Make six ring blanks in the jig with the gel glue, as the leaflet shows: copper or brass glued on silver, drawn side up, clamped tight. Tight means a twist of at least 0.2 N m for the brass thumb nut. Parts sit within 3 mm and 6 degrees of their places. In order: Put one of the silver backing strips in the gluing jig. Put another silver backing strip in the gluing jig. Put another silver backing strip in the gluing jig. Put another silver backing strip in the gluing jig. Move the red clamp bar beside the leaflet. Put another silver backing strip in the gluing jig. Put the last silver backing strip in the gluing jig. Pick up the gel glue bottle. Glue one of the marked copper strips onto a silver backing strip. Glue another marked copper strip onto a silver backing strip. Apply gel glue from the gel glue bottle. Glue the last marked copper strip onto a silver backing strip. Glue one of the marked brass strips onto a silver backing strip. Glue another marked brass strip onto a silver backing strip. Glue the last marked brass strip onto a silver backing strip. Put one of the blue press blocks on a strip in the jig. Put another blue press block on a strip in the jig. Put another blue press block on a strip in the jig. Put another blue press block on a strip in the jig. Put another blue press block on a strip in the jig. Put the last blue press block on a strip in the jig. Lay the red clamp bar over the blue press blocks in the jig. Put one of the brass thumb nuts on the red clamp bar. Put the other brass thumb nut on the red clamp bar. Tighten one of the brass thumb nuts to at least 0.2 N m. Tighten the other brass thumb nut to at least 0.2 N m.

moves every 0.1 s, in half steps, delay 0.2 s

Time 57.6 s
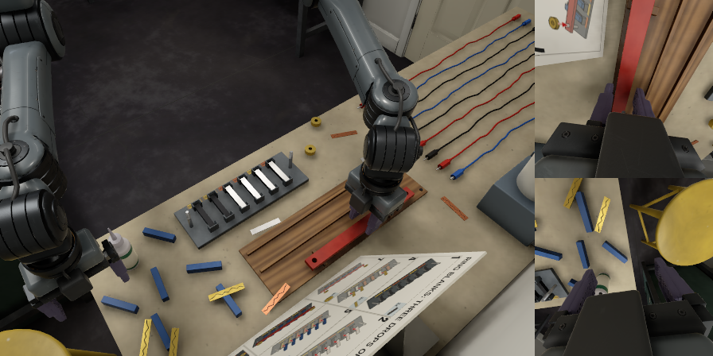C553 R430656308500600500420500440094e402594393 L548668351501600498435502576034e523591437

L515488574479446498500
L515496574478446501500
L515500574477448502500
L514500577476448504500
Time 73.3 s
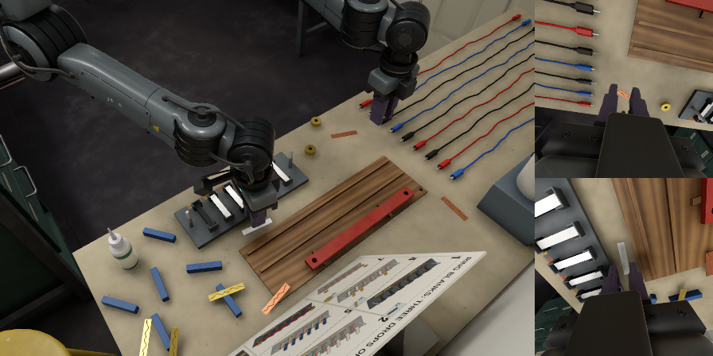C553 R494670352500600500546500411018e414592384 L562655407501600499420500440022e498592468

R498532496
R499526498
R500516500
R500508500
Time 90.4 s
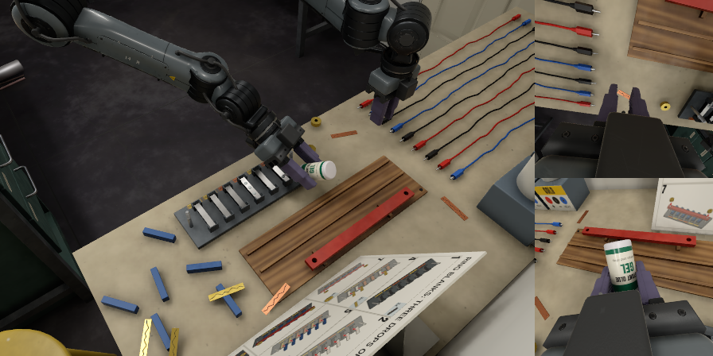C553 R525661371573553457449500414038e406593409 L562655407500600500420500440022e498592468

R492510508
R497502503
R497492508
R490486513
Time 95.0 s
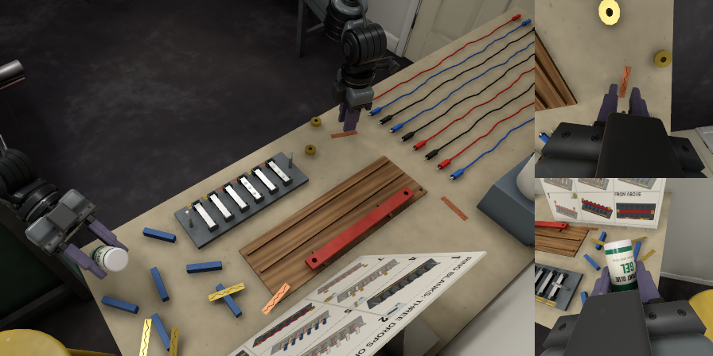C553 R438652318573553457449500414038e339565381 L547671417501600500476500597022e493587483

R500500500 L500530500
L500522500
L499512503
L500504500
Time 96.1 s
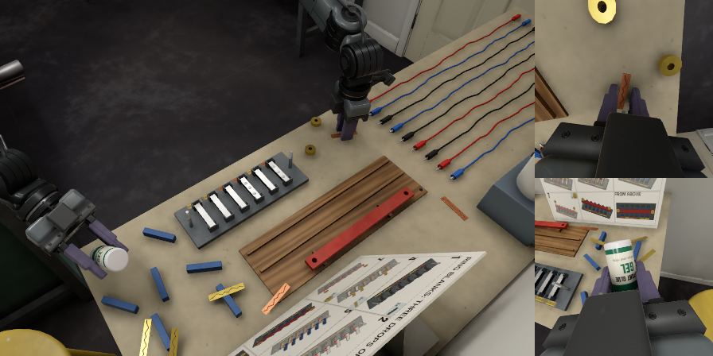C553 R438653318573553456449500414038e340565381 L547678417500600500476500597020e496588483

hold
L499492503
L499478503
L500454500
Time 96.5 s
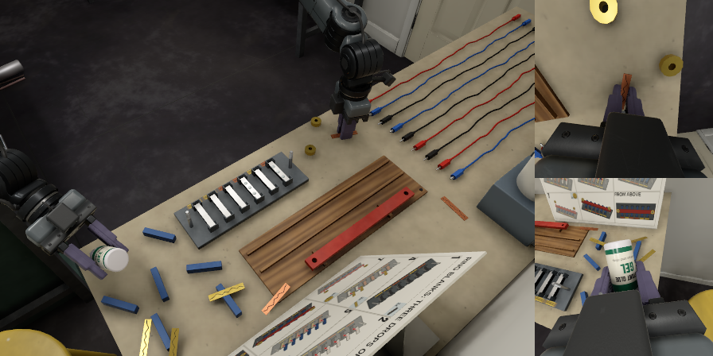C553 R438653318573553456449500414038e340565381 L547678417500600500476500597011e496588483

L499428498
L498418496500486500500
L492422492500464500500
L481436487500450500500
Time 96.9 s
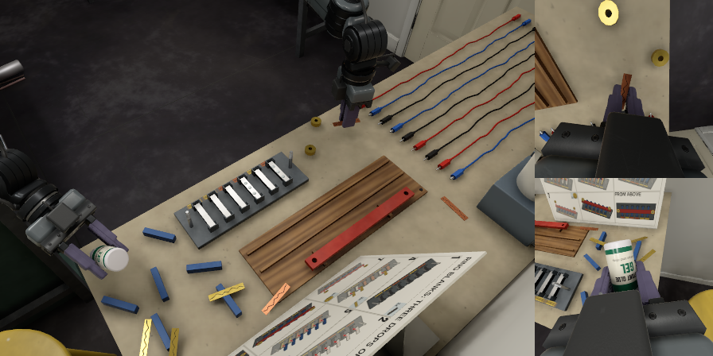C553 R438653318573553457449500414038e340565381 L547664417500600500472500596011e489587482

L470452476500444500500
L461468467501442502500
L453484464501442502500
L449494459500442500500
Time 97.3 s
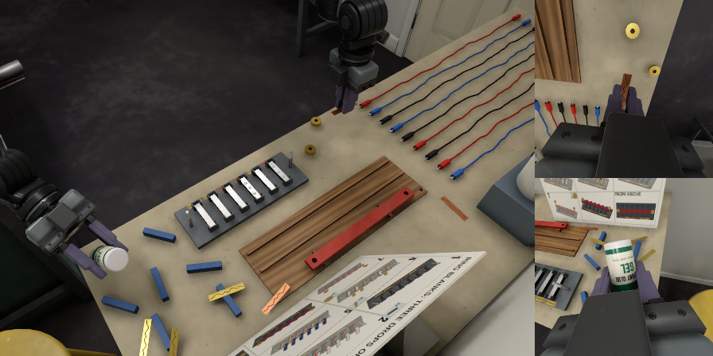C553 R438653318573553457449500414038e340565381 L540652412500600500436500577011e486585484

L449498459500444500500
L449500459498444501500
L447500460499442503500
L449500459501442502500
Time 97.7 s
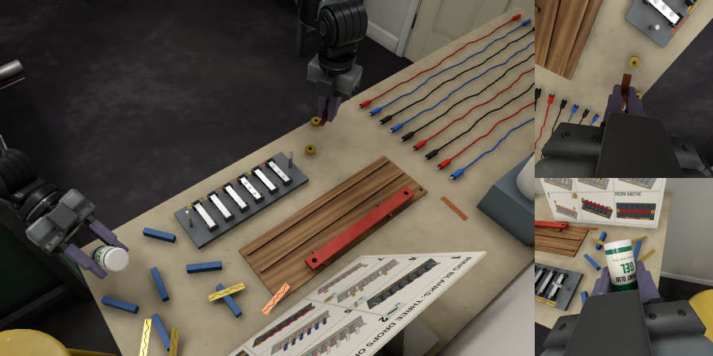C553 R438652318573553456449500414038e340565381 L529652403500600500409500542011e497586487

L451500458500444500500
L449500459500444500500
L447500460501442502500
L450508461501442502500
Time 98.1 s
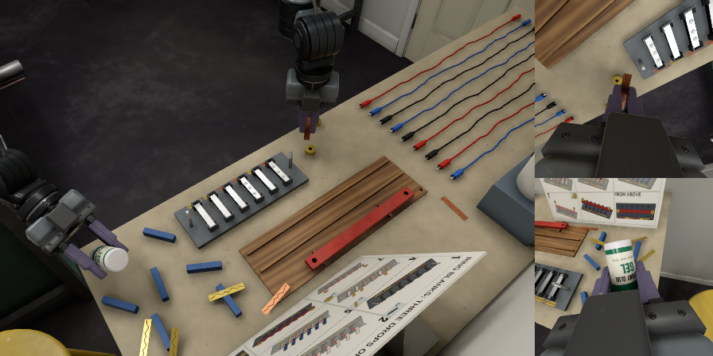C553 R438653319573553456449500414038e340565381 L518652394500600500400500499011e508589483

L453518462498444501500
L459532468498446501500
L472546477500448500500
L484552488500458500500
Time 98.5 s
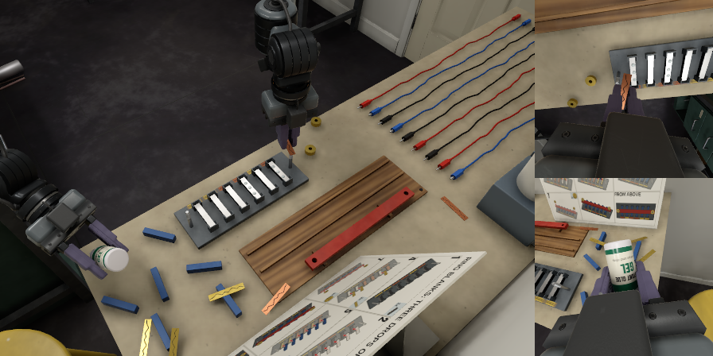C553 R438653318573553456448500414038e340565381 L508656386500600500410499457011e510592474

L493550494500478500500
L500536500
hold
L501502502500500500500
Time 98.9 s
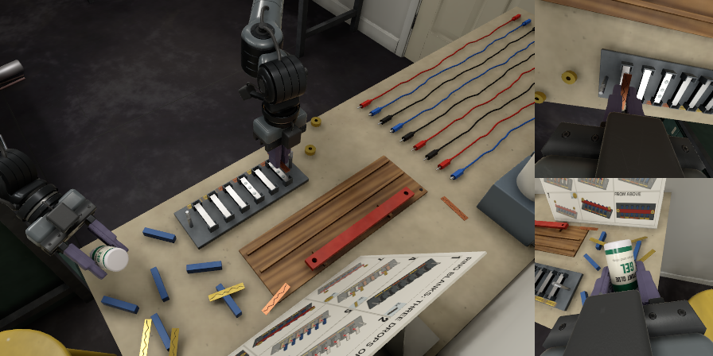C553 R438653318573553456449500414038e340565381 L506666384499600500420500440011e503592470

hold
hold
L500512500
L502522499499500498500e479500492
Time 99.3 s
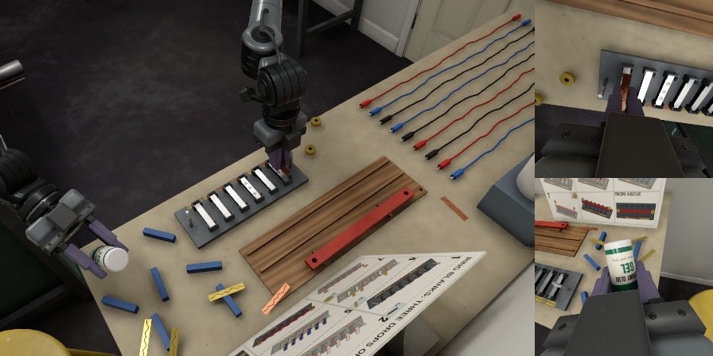C553 R438653318573553456449500414038e340565381 L506667384499600500420500440011e503592470

L499522498e479500492
L497518499e488500497
L500516500500500500500e490500498
L500514500e490500498
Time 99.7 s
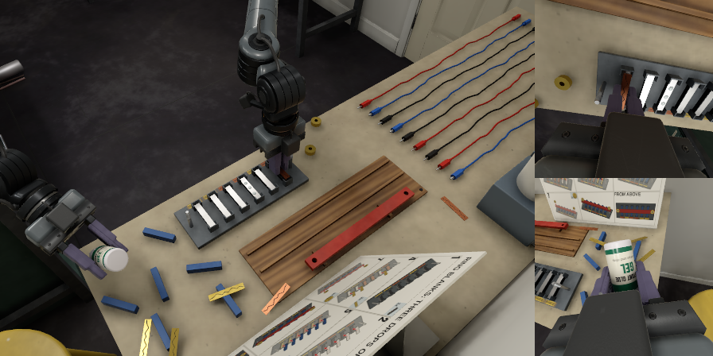C553 R438653318573553456449500414038e339565381 L506671384500600500420500440011e500592468

L500508500e496500500
hold
hold
L500502500500500500515
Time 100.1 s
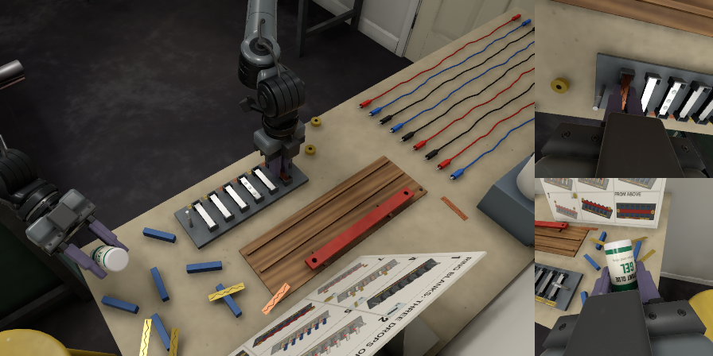C553 R438653318573553457449500414038e339565381 L506673384500600500420500440011e499592468

L500502500500500500511
hold
hold
hold
hold
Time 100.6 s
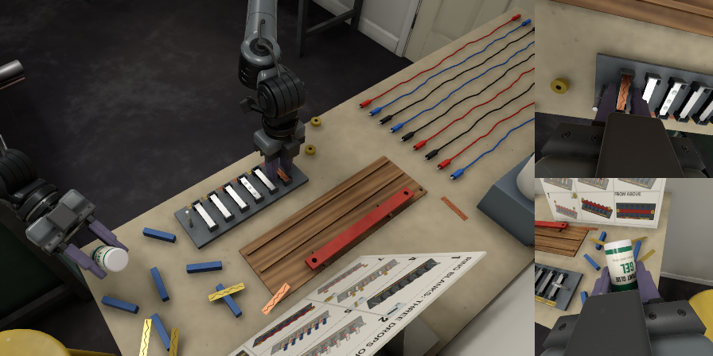C553 R438653318573553456449500414038e339565381 L506673384500600500420500440025e498592468

L500490500
L500474500
L502452499
L501426497497500499500
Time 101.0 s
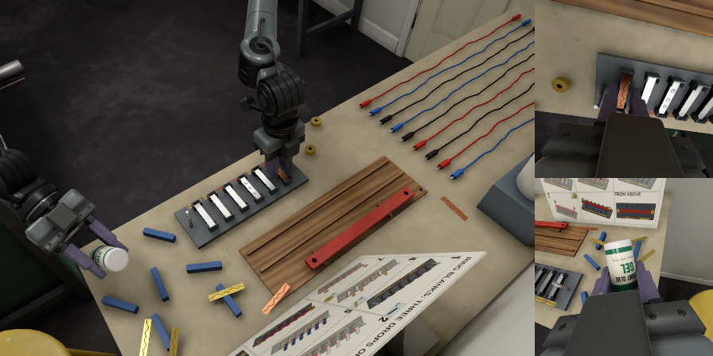C553 R438652318573553457449500414038e339565381 L506670384500600500420500440022e500592469

L518420496497500497500
L549434492494502496500
L578458483491502495500
L594482480491502495500
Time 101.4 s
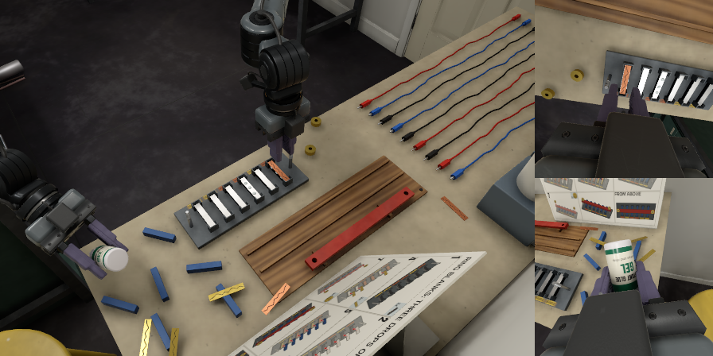C553 R438653318573553457449500414038e339565381 L511655383502600496420499440022e512592472

L604496478493502494500
L609500478492502492500
L610500478490502493500
L607500479490502493500
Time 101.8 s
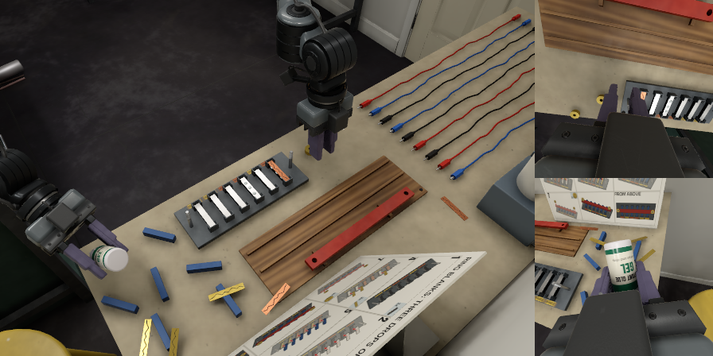C553 R438652318573553456449500414038e339565381 L533652379506599490419499442022e507593469

L607500479490502493500
L610498478490502491500
L609498478492502491500
L607498479492502492500
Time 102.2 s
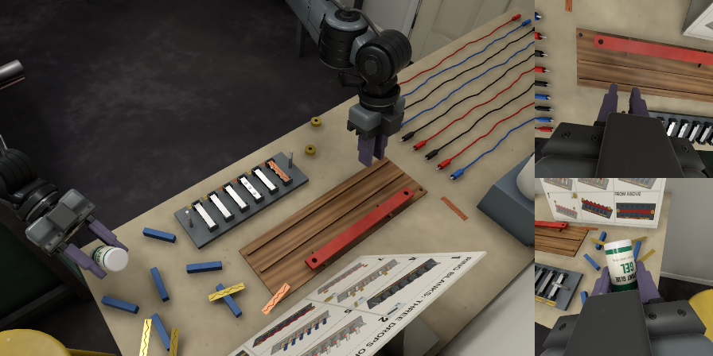C553 R438652318573553456449500414038e339565381 L558652374511598483418499443022e502593458

L607508479490502493500
L600526478490502493500
L590546480490502493500
L581562482490502493500
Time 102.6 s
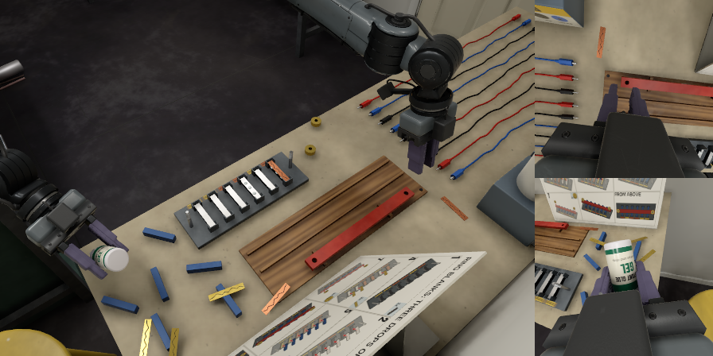C553 R438652318573553456448500414038e339565381 L581655370515596476417499445022e506593444

L566562486493502494500
L549548492496500495500
L531528495498500496500
L513512499
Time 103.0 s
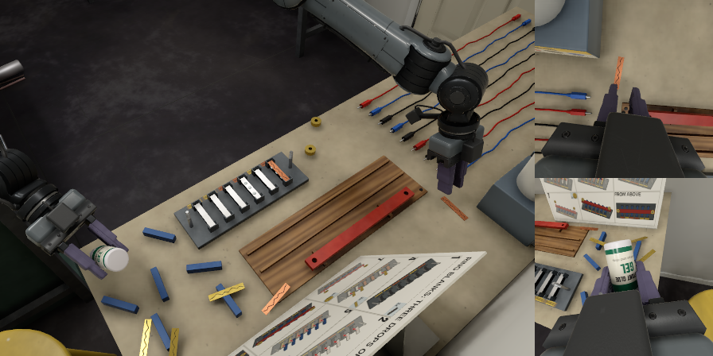C553 R438652318573553456449500414038e339565381 L595667367518594471416499446022e515591435

L502502499
hold
hold
L503512497
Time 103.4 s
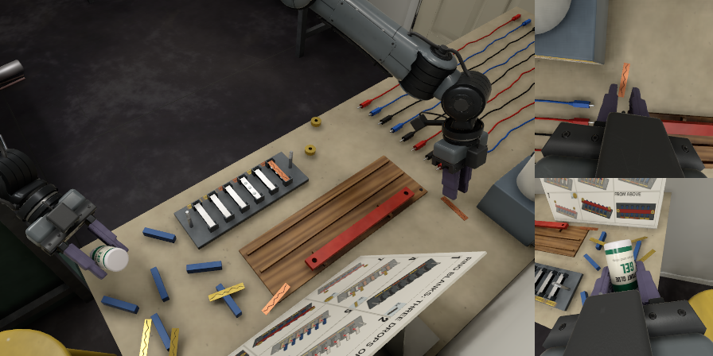C553 R438653318573553456449500414038e339565381 L597669367519594471416500446022e517591434

L505526491
L506530489
L507530490
L506524493
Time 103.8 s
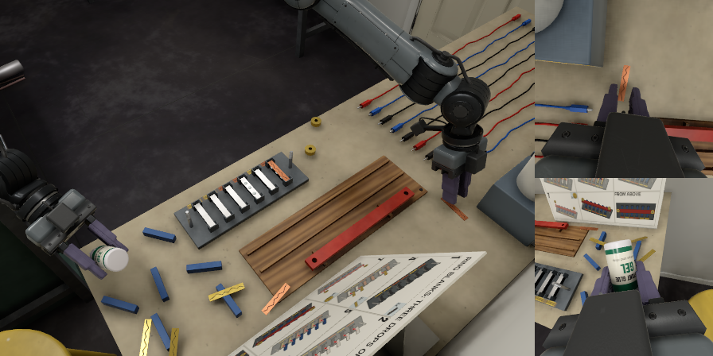C553 R438652318573553456449500414038e339565381 L598673365519594471416500446022e520590432

L502516495
L501508497
hold
L500502500500502500500
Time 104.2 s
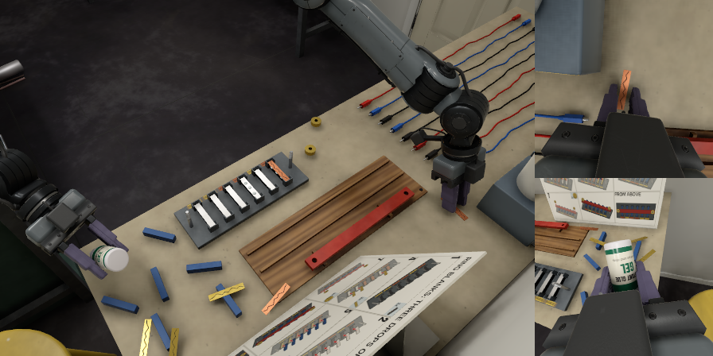C553 R438652318573553456449500414038e339565381 L599677364519594471416500446022e523589431

hold
L500502500500500500478
hold
hold
hold
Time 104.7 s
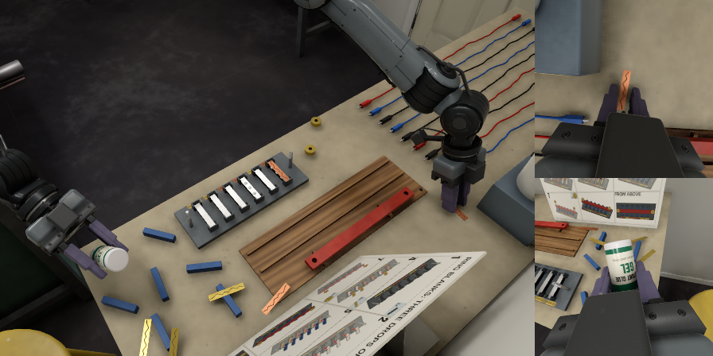C553 R438653318573553456449500414038e339565381 L599677364518594471416500446022e523589431

hold
hold
hold
hold
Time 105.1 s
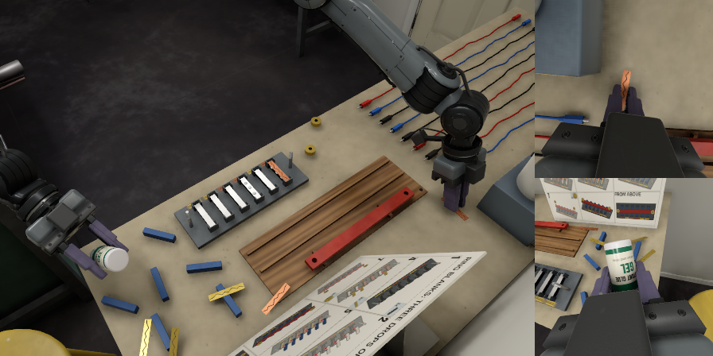C553 R438653318573553456449500414038e339565381 L599677364519594471416500446011e523589431

L500484500
L494466501
L474450501
L447448504500498500500
L418466508
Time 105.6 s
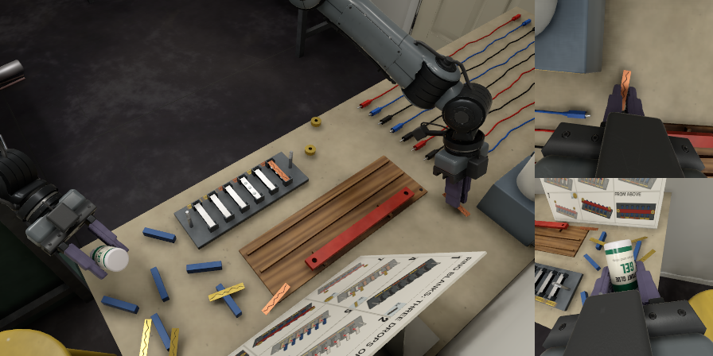C553 R438652318573553457449500414038e339565381 L597670364519594471416500446011e518590433

L399486509500498500500e418508538
L391498511
L390500509500498500500e437502556
L393500510500498500500e454500564
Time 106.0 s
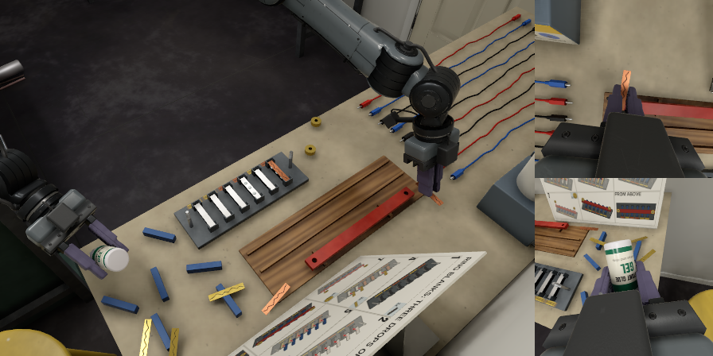C553 R438653318573553457449500414038e339565381 L576666366519594471417500445011e501592442

L393502510500498500500e459498560
L392502508e470496561
L390502509500498500500e477494556
L394502512e472492545
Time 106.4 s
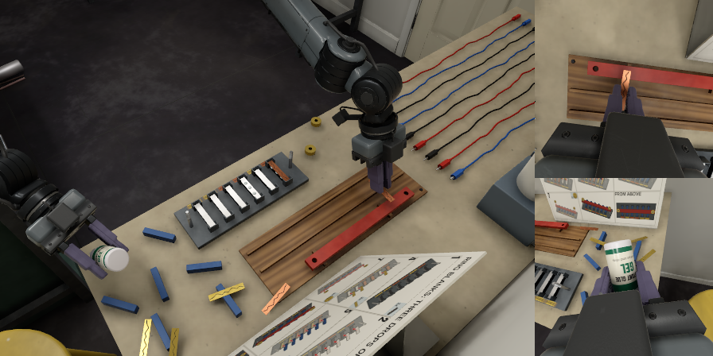C553 R438653318573553456449500414038e339565381 L552666368520594472417500444011e492592456

L391502511501498502500e467490534
L392500508e482492534
L392500508500498500500e495494533
L393502510500496500500e484492522
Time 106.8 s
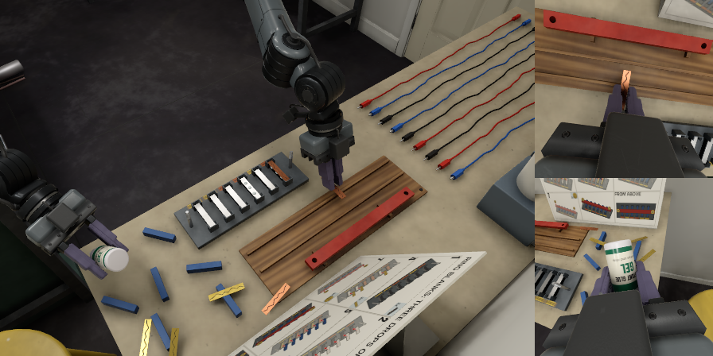C553 R438652318573553456449500414038e339565381 L528666370520594472418500442011e486590464

L391502511e484494514
L392500508500498500500e491496508
L401500509e495498504
L418502508e502500499
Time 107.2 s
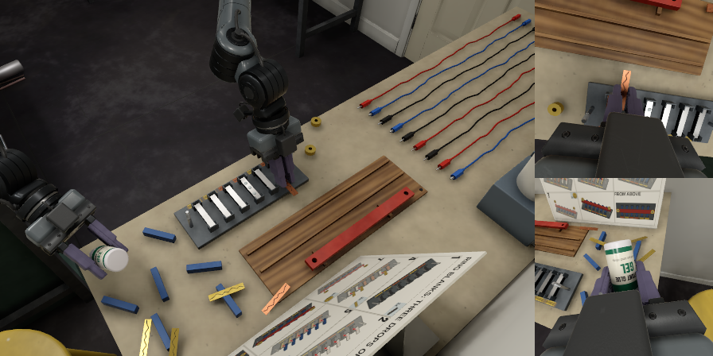C553 R438653318573553456449500414038e339565381 L504666372521594472420500440011e484589468

L443502505e498500496
L472500501
hold
hold
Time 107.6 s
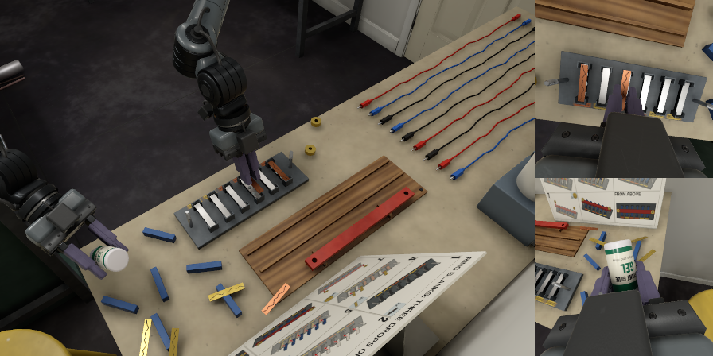C553 R438653318573553456449500414038e339565381 L490666373521594472420500440011e483589468

L503500501500498500500
L500500500
hold
L500502500
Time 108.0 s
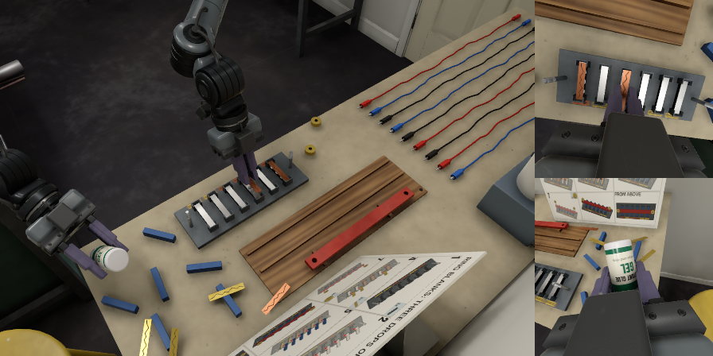C553 R438652318573553456449500414038e339565381 L490666373521594472420500440011e483589468

L500510500503500503500
L500518500505500507500
L500518500504502505500
L500516500
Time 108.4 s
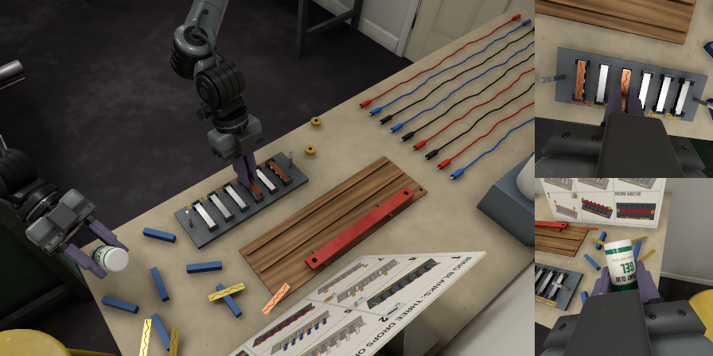C553 R438652318573553456449500414038e339565381 L490668373519595474420500440011e483589467

L500516500e507502497
L499514498e513504499
L500508500e509504500
Le503502501
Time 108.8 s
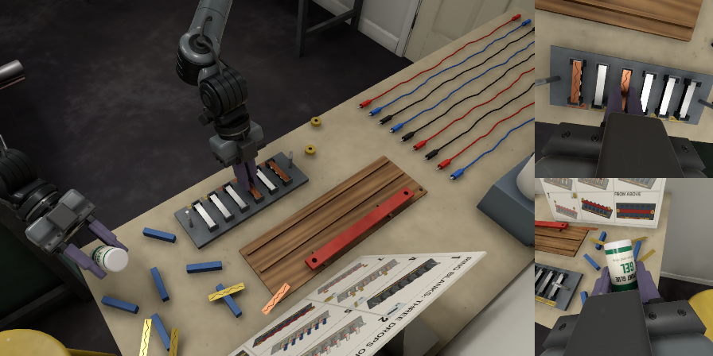C553 R438653318573553456449500414038e339565381 L490672373518595475420500440011e484589466

hold
hold
L500502500500500500514
L500502500500500500511
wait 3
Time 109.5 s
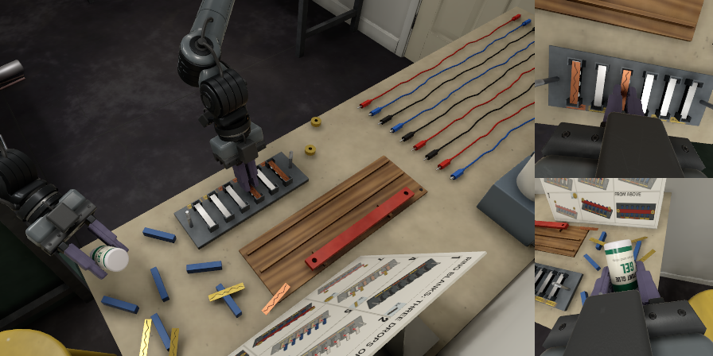C553 R438653318573553456449500414038e339565381 L490672373518595475420500440014e485590466

L500498500
R503490501 L500490500
R509474505 L500476500
R527468517 L505454502501500502500
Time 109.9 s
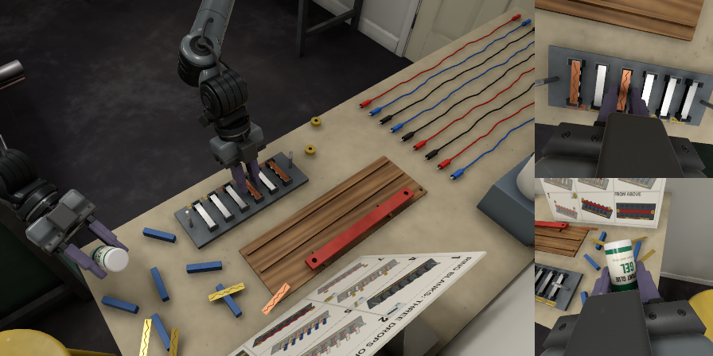C553 R438652319573553457449500414038e339565381 L490671373518595475420500440022e485590466

R556476537 L514432507503500503500
R580486552 L539432520508500503500
R588494555e536540523 L568452531509500505500
R588498555 L589474539510498507500
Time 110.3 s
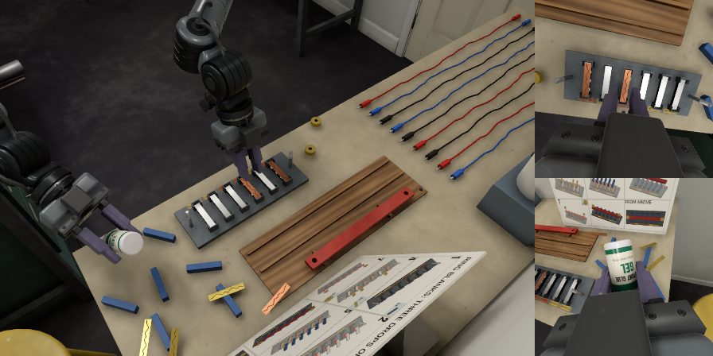C553 R449646326573553456448500414038e341568384 L494658375516596477420500440022e488590468

R588498555 L598490544511500506500
R589500557 L598500544510500507500
R589502557 L599502546510500507500
R579518550 L600502548510500507500
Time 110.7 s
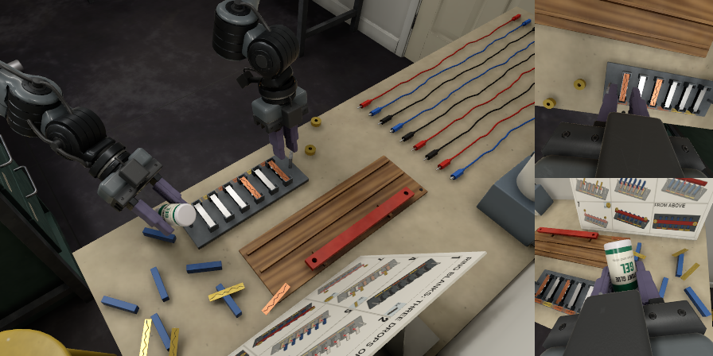C553 R468646338573553456449500414038e352578390 L515655384511598484420499440022e496591474

R566542541 L600500543510500507500
R543556527 L596500545510500507500
R519552513 L598500544509500505500
R502536504 L596502543509500505500
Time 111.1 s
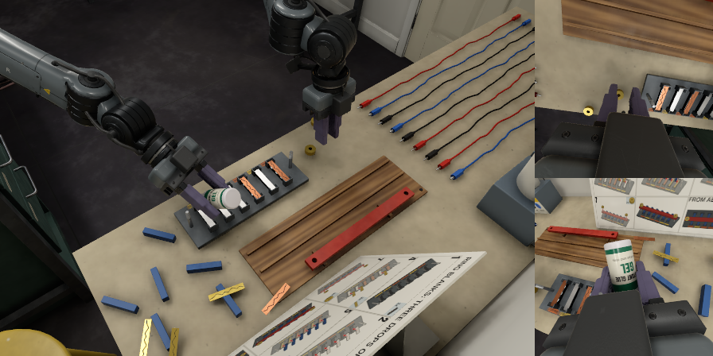C553 R483654348573553456448500414038e365586397 L537655395506599492420499440022e494590475

L596500543510500507500
L584500537509500505500
R500500500 L563500529506500504500
L539500518
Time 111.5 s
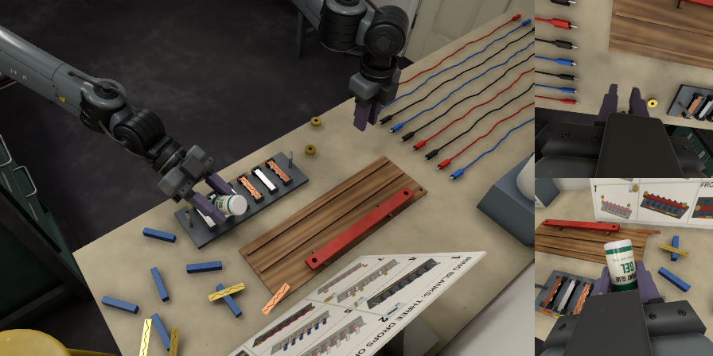C553 R483659348573553456449500414038e367587397 L557655405501600498420500440022e497592469

L516500506502498499500
hold
hold
hold
